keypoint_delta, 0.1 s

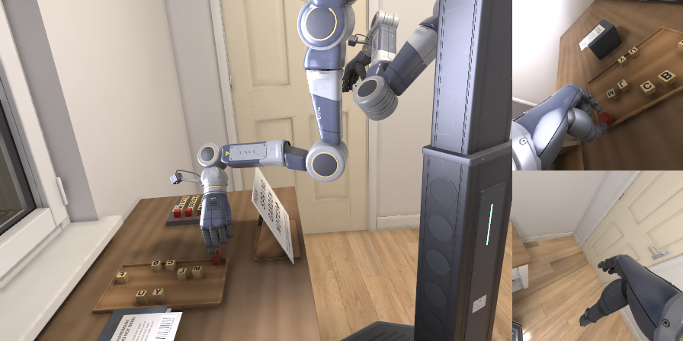R 328 216 1304, 0 100 0, -46 0 89, 96, tips 15 -12 123, 21 106 124, 4 106 125, -13 107 122, -28 104 102. L -158 500 818, 0 100 0, 0 0 100, 13, tips 15 -27 124, 16 -67 125, 6 -43 74, -10 -40 66, -21 -39 59. Base. Camera 550, -4 34 94, 99 10 0

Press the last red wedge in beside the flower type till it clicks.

R500500500500500500500500500 L500506500t500500500i500501500m500500500r500500500l500500500 B500500500
